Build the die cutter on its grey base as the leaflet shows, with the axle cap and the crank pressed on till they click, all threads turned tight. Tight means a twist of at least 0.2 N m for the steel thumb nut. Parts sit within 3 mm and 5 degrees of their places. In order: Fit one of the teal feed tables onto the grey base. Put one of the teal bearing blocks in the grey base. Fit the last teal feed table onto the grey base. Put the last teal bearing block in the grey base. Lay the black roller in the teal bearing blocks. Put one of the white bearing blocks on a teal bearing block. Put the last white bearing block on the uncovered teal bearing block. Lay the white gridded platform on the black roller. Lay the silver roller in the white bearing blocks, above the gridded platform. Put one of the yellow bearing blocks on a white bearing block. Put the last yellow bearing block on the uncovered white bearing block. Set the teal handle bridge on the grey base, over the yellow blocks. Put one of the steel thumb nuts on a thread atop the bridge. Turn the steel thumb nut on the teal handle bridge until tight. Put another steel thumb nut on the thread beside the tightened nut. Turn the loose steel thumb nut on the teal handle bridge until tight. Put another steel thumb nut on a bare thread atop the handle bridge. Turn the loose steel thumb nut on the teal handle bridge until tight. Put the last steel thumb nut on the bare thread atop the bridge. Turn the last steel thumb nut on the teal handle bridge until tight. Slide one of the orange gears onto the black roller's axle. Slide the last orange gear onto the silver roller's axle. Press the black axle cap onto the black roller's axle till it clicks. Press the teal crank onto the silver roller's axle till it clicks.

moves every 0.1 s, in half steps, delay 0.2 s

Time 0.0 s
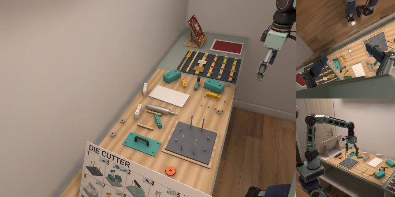C541 R618627434500600500438500422138e638539350

hold
B500499500
B501496502
B502492504
B503488505
B504484506
B505480508
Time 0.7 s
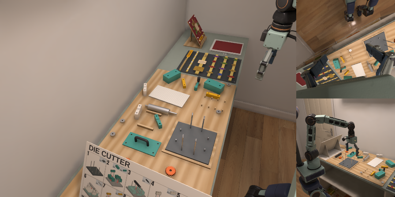C541 R619627436500600501438501421138e639539352

B506477510
B507474511
B507471512
B508468513
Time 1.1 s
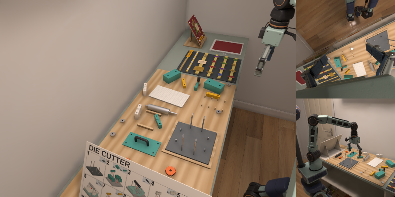C541 R620627444500600501440501420138e642539362

B509466514
B509465515
B509464515
B509463516
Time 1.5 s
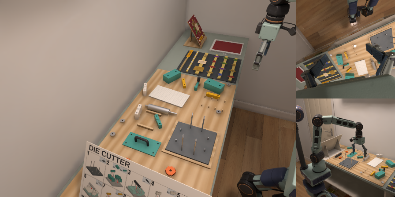C541 R621627456500600501444501417138e647539375

B510462516
B510462515
B510462515
B509464515
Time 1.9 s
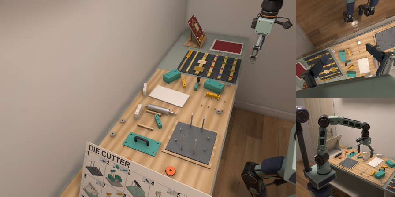C541 R622627470500600501448501415138e652539391

B509465515
B508467514
B508469513
B507471512
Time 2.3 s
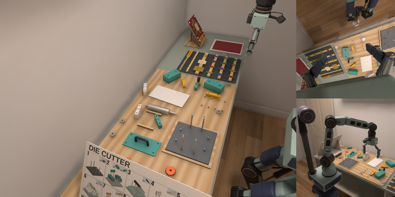C541 R622627484500600501451501413138e655539406

B507473511
B506477510
B505481508
B504484507
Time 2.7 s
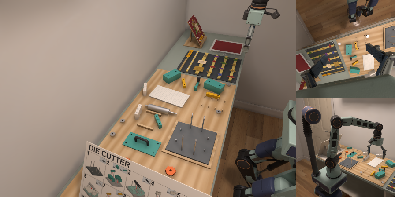C541 R621627495500600500455500411138e657539418

B503488505
B502492503
hold
hold
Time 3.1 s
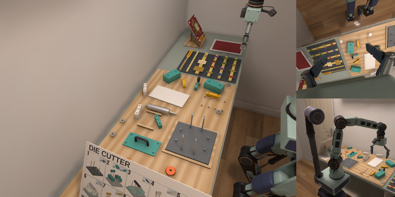C541 R621627501500600500456500410138e658539423

R498504499
R490522501500502500500
R482546503500506500500
R472568504500510500500
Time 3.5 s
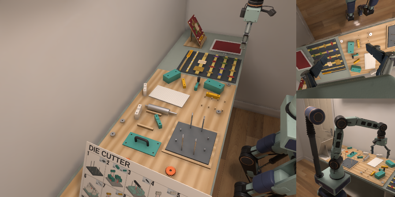C541 R620628501500600501456501410138e658539424

R465580505500510500460
R462586505500510500460
R462588505500512500460
R464586506502512501460
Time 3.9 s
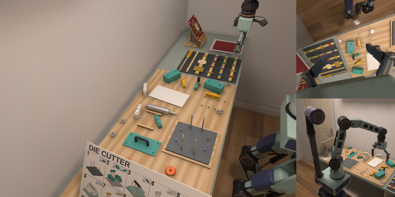C541 R614643502501600500450500413134e656542434

R462586505501510503460
R463586504499510502472
R464588506500512500500
R462586505502512501500
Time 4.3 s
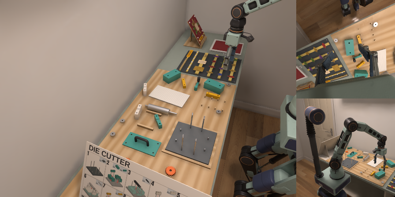C541 R606663503500600500443500418081e651547447

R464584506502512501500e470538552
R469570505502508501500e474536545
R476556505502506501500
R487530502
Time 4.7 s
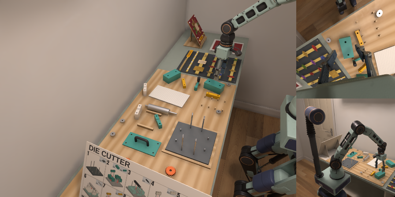C541 R598682504501600499436500423074e644556458

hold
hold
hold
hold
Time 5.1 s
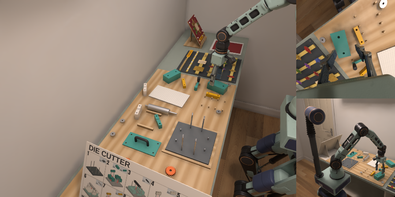C541 R595687505500600500435500424074e642558460

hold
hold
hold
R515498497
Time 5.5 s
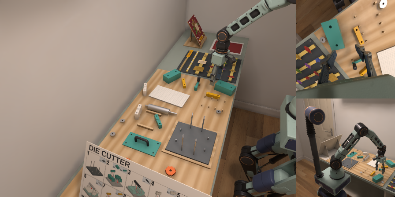C541 R595687505500600500435500424074e642557460

R535496493
R553494489502502501500
R559492486
R554494488
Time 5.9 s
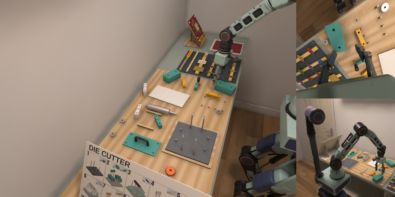C541 R602686504500600501434500425074e646555457

R543496490501500498500
R524498495
hold
hold
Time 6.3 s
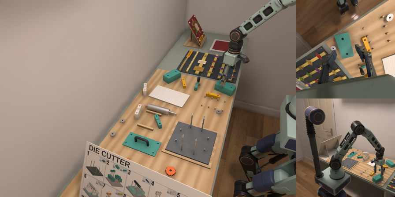C541 R611685501500600502434501425074e650551454

hold
R498520499
R500540500
R500550500
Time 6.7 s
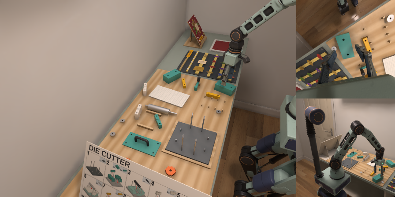C541 R611687501500600502434501425074e649552455

R500546500
R500530500
R500514500
R500504500
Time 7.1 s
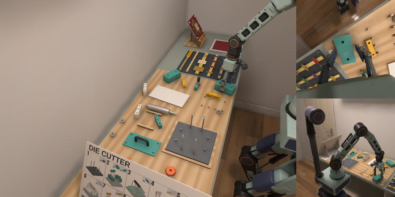C541 R611696501500600501434501425075e646556460

hold
hold
R500500500500500500460
R500500500500500500460
R500500500500500500460
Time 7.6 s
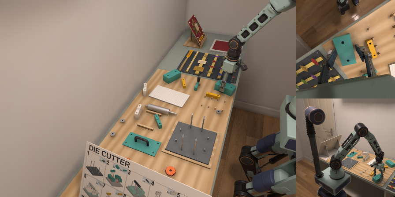C541 R611697501500600502434501425075e646557460

R500500500500500500460
R500500500500500500490
R500500500500500500490
R500500500500500500490
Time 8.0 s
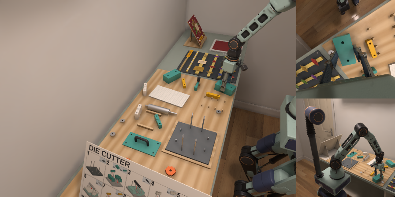C541 R611697501500600502434501425055e646557460

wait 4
R492474490500506500500
R482446480500514500500
R469426466500520500500
R458422452499522502500
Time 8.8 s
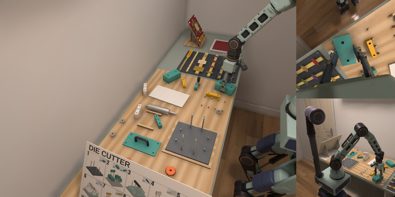C541 R610693500500600502431501427055e646553456

R453422447499524502500
R450424443498526499500
R448424442498526499500
R447428443499524502500
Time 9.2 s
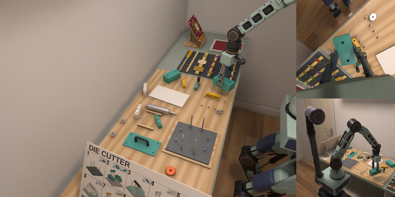C541 R601676490499600502420501440055e646545441

R447434441499524502500
R443442436497524501500
R437454430497524501500
R434468426500524500500
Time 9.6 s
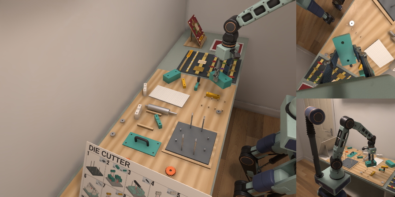C541 R589661477499600502410500456055e646541429

R431482424500524500500
R427492422499524502500e478504501
R430498422499524502500
R430498422499526502500
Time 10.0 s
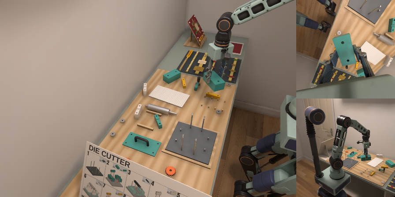C541 R574655461500600502404500474055e642542426

R428500421499526502500
R430500422499524502500
R430498422499524502500
R430498422499524502500
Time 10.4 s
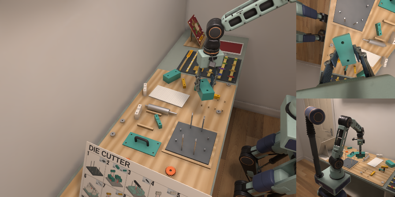C541 R558655443500600502400500492055e633544426

R429500423499524502500
R429502423498524503500
R431516424498526503500
R437534430499526502500
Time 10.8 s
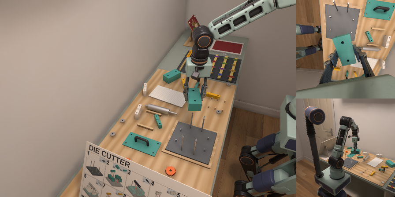C541 R543655426499600502401499511055e621549424

R450562447499524502500e439538494
R466584466499524502500e444538500
R483596485499524502500e453536500
R495594497499522502500
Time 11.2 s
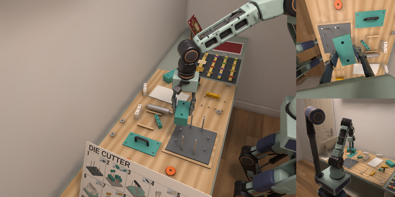C541 R530665413499600501404499529055e607557422

R500576500499514502500
R501552503499506502500
R502532501
R502518501
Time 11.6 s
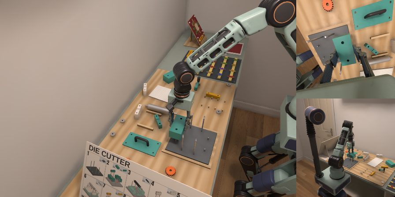C541 R529683412499600501409499542055e600563422

hold
hold
hold
R502502504501500498500
